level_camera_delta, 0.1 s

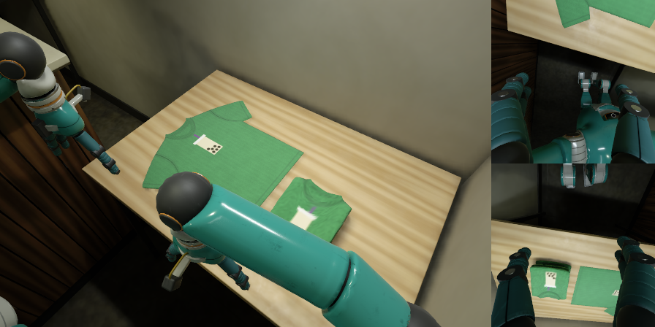R -80 551 196, 0 100 0, -91 0 42, 126, tips 0 -75 146, 12 74 147, -12 74 147. L -349 479 406, 0 100 0, 91 0 -42, 126, tips 0 75 145, 12 -74 147, -12 -74 147. Base. Camera 1578, -1 78 62, 100 2 0

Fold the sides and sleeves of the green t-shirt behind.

hold
